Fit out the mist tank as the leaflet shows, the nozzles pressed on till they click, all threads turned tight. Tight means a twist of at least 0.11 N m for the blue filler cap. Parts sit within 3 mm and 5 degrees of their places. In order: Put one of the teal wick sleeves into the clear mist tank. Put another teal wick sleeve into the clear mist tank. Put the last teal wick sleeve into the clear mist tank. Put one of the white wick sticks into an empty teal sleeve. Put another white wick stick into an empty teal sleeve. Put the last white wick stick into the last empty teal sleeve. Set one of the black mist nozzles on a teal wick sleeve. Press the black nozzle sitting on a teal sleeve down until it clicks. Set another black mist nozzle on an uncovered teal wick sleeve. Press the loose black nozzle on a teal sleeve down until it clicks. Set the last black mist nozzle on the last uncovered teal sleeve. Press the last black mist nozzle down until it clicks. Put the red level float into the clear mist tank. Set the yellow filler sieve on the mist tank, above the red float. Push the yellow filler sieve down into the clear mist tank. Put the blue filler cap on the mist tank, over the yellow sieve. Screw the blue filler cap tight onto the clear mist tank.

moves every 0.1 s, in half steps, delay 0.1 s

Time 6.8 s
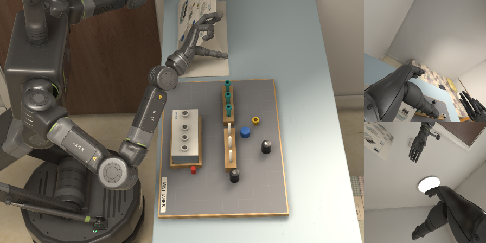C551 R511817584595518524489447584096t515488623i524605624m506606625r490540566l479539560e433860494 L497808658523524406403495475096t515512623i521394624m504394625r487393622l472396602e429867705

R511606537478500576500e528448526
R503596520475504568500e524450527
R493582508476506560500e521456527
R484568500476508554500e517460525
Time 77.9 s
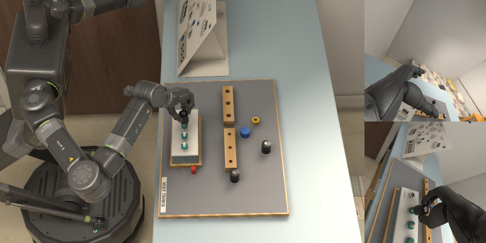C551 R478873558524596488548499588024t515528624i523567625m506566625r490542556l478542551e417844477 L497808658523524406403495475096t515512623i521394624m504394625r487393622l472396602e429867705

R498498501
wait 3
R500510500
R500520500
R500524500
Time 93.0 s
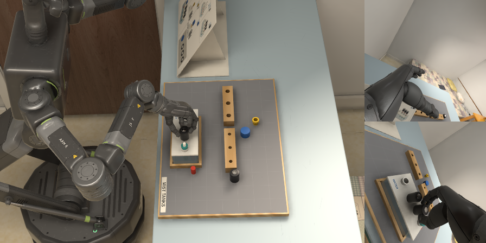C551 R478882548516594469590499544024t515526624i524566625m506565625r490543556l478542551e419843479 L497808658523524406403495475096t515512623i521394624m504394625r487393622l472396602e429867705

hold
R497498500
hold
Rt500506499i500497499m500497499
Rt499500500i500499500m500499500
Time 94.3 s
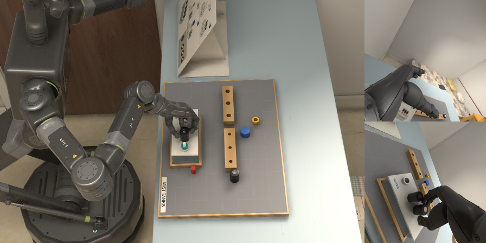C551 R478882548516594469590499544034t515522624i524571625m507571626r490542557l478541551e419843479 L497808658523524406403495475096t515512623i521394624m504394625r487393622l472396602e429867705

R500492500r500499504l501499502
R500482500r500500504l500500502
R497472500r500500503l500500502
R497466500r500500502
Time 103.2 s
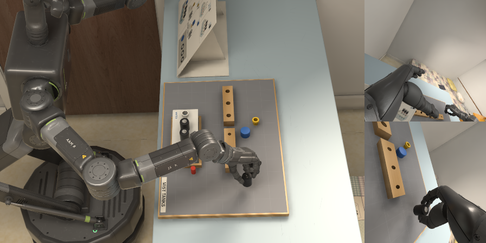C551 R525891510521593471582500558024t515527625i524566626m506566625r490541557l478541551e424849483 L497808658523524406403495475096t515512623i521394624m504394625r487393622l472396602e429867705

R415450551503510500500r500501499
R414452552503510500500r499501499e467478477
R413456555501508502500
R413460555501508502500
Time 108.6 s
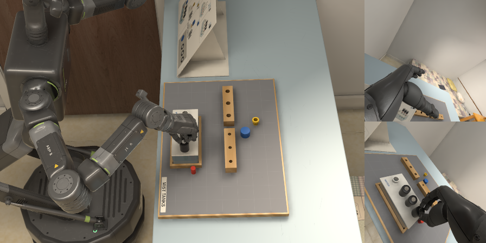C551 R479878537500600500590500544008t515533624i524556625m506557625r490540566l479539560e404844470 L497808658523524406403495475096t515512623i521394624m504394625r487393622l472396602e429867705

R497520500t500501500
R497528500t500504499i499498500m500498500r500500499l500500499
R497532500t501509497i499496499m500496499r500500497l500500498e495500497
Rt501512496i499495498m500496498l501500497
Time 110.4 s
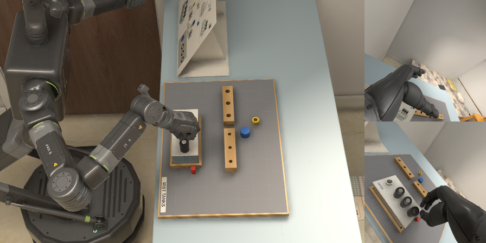C551 R480871535500600500594500533011t515535623i524560625m506561625r490541561l479539555e405842470 L496807658523524406403495475096t515512623i521394624m504394625r487393622l472396602e429867705

R508492478500524500500r500500502l501500502
R508504478500524500500r500500502
R508518478500524500500r500500502l500500502
R508548478498522501500r500500502
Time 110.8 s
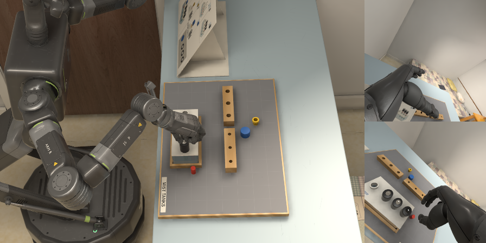C551 R482869530500600500599500514027t515526624i523568625m506568625r490540564l479539558e405841471 L497808658523524406403495475096t515512623i521394624m504394625r487393622l472396602e429867705

R508574478498520501500r500500502l500500501
R505584484500514500500
R501578492
R499560498
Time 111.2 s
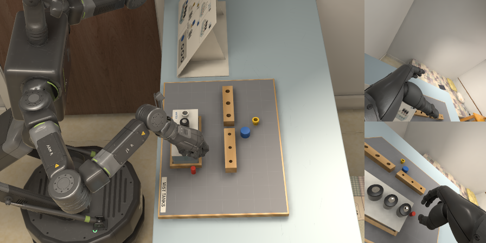C551 R484883525499600500600501500027t515526624i523568625m506568625r490540566l479539559e404845470 L497808658523524406403495475096t515512623i521394624m504394625r487393622l472396602e429867705

R497540500e496504498
R498520501
R500504500
hold
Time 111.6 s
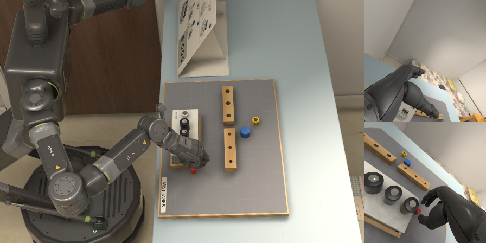C551 R485892525500600500600500500027t515526624i523568625m506568625r490540566l479539560e403847469 L497808658523524406403495475096t515512623i521394624m504394625r487393622l472396602e429867705

hold
hold
R498508501
R497520502
R496526501
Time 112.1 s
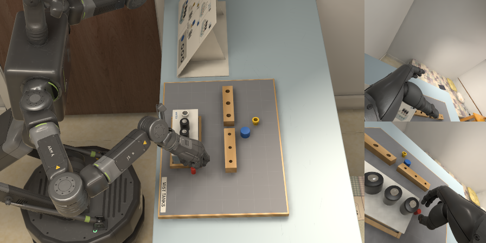C551 R485893525500600500600500500027t515526624i523568625m506568625r490540566l479539560e403847470 L497808658523524406403495475096t515512623i521394624m504394625r487393622l472396602e429867705

R496524501
R497522500
R498520501
R500510500
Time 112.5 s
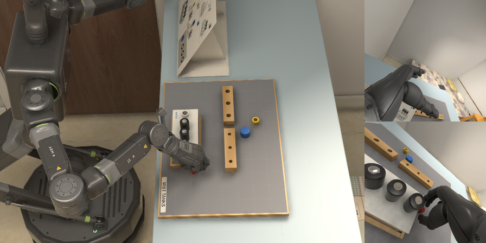C551 R484899525500600500600500500027t515526624i523568625m506568625r490540566l479539560e402849469 L497808658523524406403495475096t515512623i521394624m504394625r487393622l472396602e429867705

R498502501
hold
Rt500502500i500498500m500498500
Rt500504500i500495500m500496500
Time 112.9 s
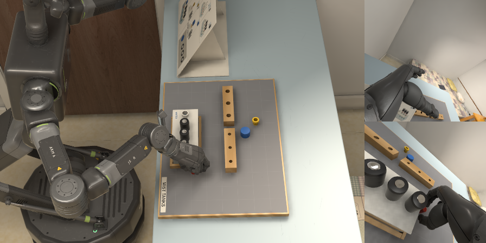C551 R484900525500600500600500500027t515526624i523568625m506568625r490540566l479539560e403849470 L497808658523524406403495475096t515512623i521394624m504394625r487393622l472396602e429867705

hold
Rt500503500i500495500m500496500
Rt500503500i500495500m500496500
Ri500495500m500496500
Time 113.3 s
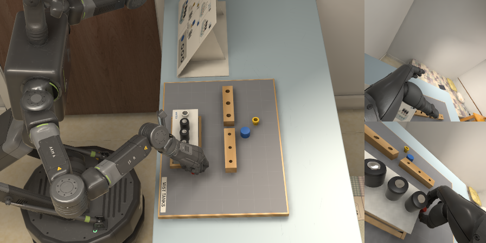C551 R484900525500600500600500500018t515530624i523562625m506563625r490540566l479539560e403849470 L497808658523524406403495475096t515512623i521394624m504394625r487393622l472396602e429867705

Rt500503500i500495500m500496500
Rt500503500i500495500m500496500
Rt500503500i500495500m500496500
Rt500499500i500499500m500501500
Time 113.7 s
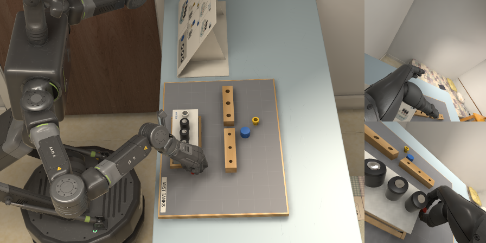C551 R484900525500600500600500500011t515532624i524557626m506559625r490540566l479539560e403849470 L497808658523524406403495475096t515512623i521394624m504394625r487393622l472396602e429867705

Rt501504499i500498499m500499499r500500499
Rt501509497i499497498m500497498r500500497l500500498
Rt501511497i499496498m500496498l501500497
Rt501509497r500500497
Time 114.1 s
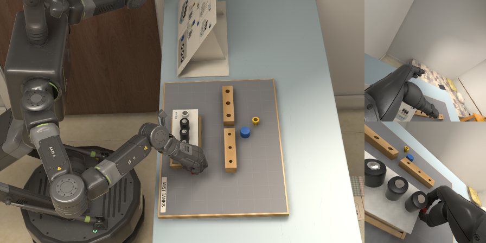C551 R484900525500600500600500500009t515533624i524556625m506559625r490540564l479539559e403849470 L497808658523524406403495475096t515512623i521394624m504394625r487393622l472396602e429867705

Ri499495499m500496499r500500497l501501497
Rt501508498r500500497
Ri499494498m500495498r500500497l500500498
Rt501508498r500500497l500500498
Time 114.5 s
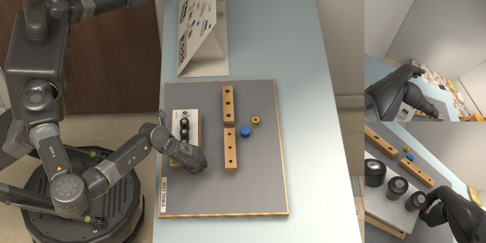C551 R484900525500600500600500500008t515534624i524556626m507559625r490540561l479540555e403849470 L497808658523524406403495475096t515512623i521394624m504394625r487393622l472396602e429867705

R498492501t501509498l500500498
R498480501t501510497r500501497l500501498
R498458501499498498500l500501498
R498436504499496498500
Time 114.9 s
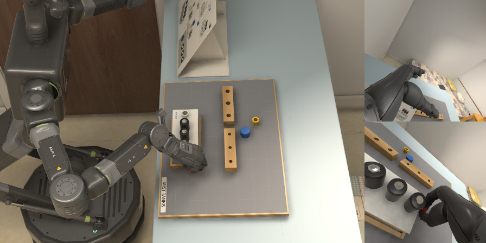C551 R484898525500600500600500500008t515534624i524556625m507558625r491541558l479540553e403849470 L497808658523524406403495475096t515512623i521394624m504394625r487393622l472396602e429867705

R497414510502492499500r499501499l500501499
R496402518503484500500
R495400529503476500500
R494410541503470500500m499495498r500502499e520472510
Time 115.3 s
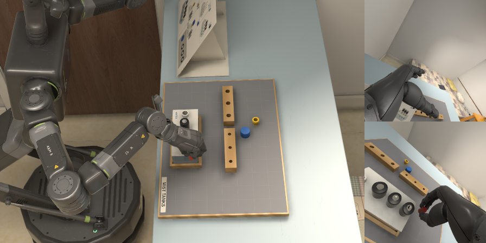C551 R484880528500600501600500509008t515534624i524556625m507558625r490542556l478541551e403845470 L497808658523524406403495475096t515512623i521394624m504394625r487393622l472396602e429867705

R494424551503466500500
R492440555504466499500
R492458557504466499500
R493470559504464499500
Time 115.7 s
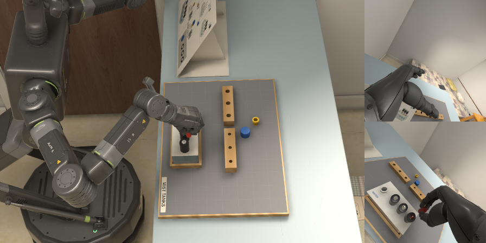C551 R483866538500600503595499532008t515534624i524556625m506558625r490543556l478541551e408841472 L497808658523524406403495475096t515512623i521394624m504394625r487393622l472396602e429867705

R492480562504464499500
R491490563506464501500
R491500563506464501500
R492508565504464499500
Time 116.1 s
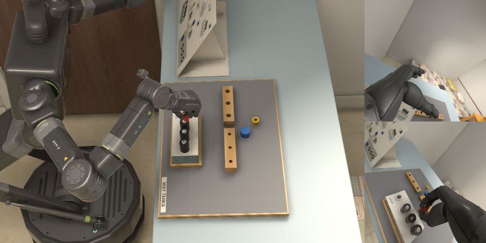C551 R481863551498600506583498555008t515534624i524556625m506558625r490543556l478541551e414840476 L497808658523524406403495475096t515512623i521394624m504394625r487393622l472396602e429867705

R492520565504466499500e533508523
R491530566504466499500e529508521
R490542561503468500500
R492552555503472500500
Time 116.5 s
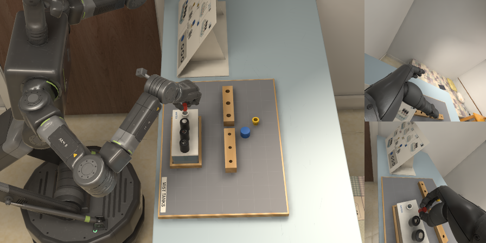C551 R479868564497600508567496574008t515534624i524556625m506558625r490543556l478541551e420842480 L497808658523524406403495475096t515512623i521394624m504394625r487393622l472396602e429867705

R494554541503482500500
R496546524
R497530510
R498512501
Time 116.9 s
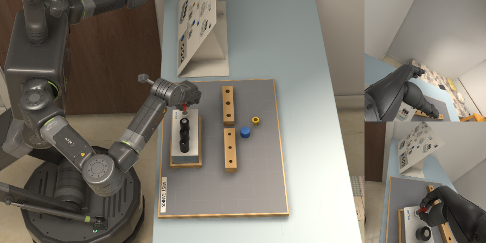C551 R478879572495599509558495581008t515534624i524556625m506558625r490543556l478541551e425846484 L497808658523524406403495475096t515512623i521394624m504394625r487393622l472396602e429867705

R497502500
hold
hold
R497502500499500496500
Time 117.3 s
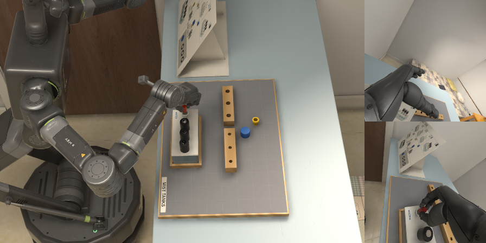C551 R478880572496599509559495581008t515534624i524556625m506558625r490543556l478541551e425847484 L497808658523524406403495475096t515512623i521394624m504394625r487393622l472396602e429867705

R498506501497500492500
R498510501
R498510501498500497500
R497510500
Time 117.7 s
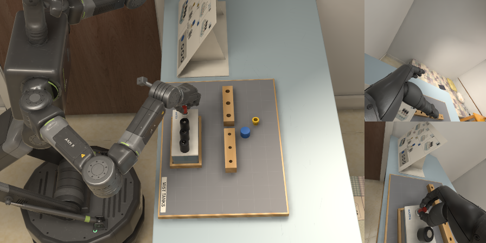C551 R479881572499600508558494581008t515534624i524556625m506558625r490543556l478541551e424848483 L497808658523524406403495475096t515512623i521394624m504394625r487393622l472396602e429867705

R497508500
hold
hold
hold
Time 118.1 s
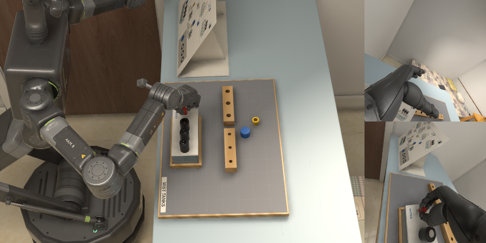C551 R478883572500600507558494581008t515534624i524556625m506558625r490543556l478541551e424849483 L497808658523524406403495475096t515512623i521394624m504394625r487393622l472396602e429867705

R499504498
R499510498t500507498i499496499m500497499
R497510500t500502500i500499500m500499500
Rt500499500i500501500m500501500
Rt500499500i500501500
